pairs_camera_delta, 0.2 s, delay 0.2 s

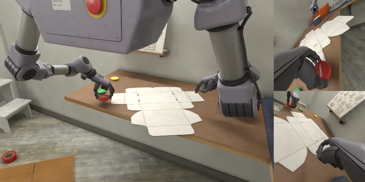R 350 26 939, -2 90 43, -45 -39 81, 0, tips 33 78 94, 26 110 121, 5 41 64, -11 37 59, -27 36 54. L -188 32 1076, -1 91 42, -98 6 -17, 55, tips 15 -10 124, 24 -81 125, 5 -80 125, -12 -43 55, -28 -40 51. Base. Camera 1350, 2 -91 -42

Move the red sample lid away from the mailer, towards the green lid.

R: position x=+0 y=+0 z=+0 thumb thumb_x=+0 thumb_y=+0 thumb_z=+0 index index_x=+0 index_y=+0 index_z=+0 middle middle_x=+0 middle_y=+0 middle_z=+0 ring ring_x=+0 ring_y=+0 ring_z=+0 little little_x=+0 little_y=+0 little_z=+0 | L: position x=-86 y=-18 z=+40 rotation rx=+0.2 ry=-0.1 rz=+0.1 grip=-15 thumb thumb_x=+2 thumb_y=-21 thumb_z=-2 index index_x=-1 index_y=+12 index_z=-2 middle middle_x=+0 middle_y=+10 middle_z=-3 ring ring_x=+0 ring_y=+0 ring_z=+0 little little_x=+0 little_y=+0 little_z=+0
